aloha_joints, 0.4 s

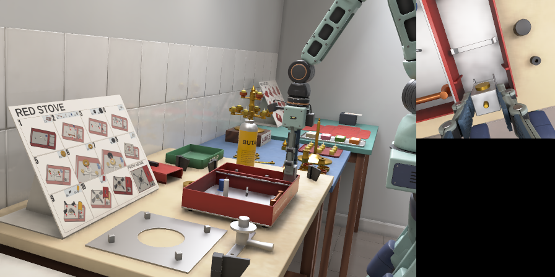R joints -20 19 -15 134 9 28 -4, 367 33 916, 0 -1 -100, 1 -100 1, 35. Torso joints 384. Base. Camera 110 1331 1236, 37 -91 -19, -92 -39 8
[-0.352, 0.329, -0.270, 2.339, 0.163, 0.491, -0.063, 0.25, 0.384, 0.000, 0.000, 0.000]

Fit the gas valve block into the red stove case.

[-0.330, 0.374, -0.247, 2.342, 0.190, 0.442, -0.088, 0.17, 0.384, 0.000, 0.000, 0.000]
